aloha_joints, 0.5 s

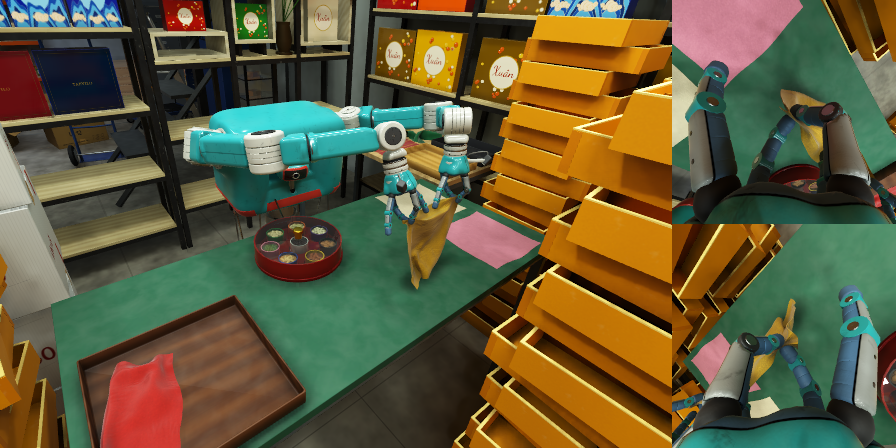R joints 109 16 -72 59 -98 82 61, 583 57 191, 39 9 -92, -91 -9 -40, 0, tips 0 -9 122, 75 0 122, 0 3 118, -75 0 122. L joints 95 59 -67 85 -87 94 51, 564 256 190, 17 1 -99, 98 7 17, 0, tips 0 18 121, 76 0 122, 0 7 117, -79 0 121. Torso joints 322. Base. Camera 1097 -560 648, -68 52 -52, 59 81 4
[1.655, 1.022, -1.167, 1.476, -1.524, 1.648, 0.886, 0.00, 0.000, 0.018, 0.121, 0.076, 0.000, 0.122, 0.000, 0.007, 0.117, -0.079, 0.000, 0.121, 1.894, 0.283, -1.262, 1.035, -1.714, 1.436, 1.058, 0.00, 0.000, -0.009, 0.122, 0.075, 0.000, 0.122, 0.000, 0.003, 0.118, -0.075, 0.000, 0.122, 0.322, 0.000, 0.000, 0.000]

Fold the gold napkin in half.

[1.725, 0.986, -1.156, 1.350, -1.563, 1.656, 0.790, 0.00, 0.000, -0.004, 0.108, 0.075, 0.000, 0.122, 0.000, 0.030, 0.094, -0.078, 0.000, 0.121, 1.943, 0.297, -1.246, 0.998, -1.750, 1.390, 1.038, 0.00, 0.000, 0.014, 0.105, 0.075, 0.000, 0.122, 0.000, -0.023, 0.095, -0.076, 0.000, 0.122, 0.322, 0.000, 0.000, 0.000]
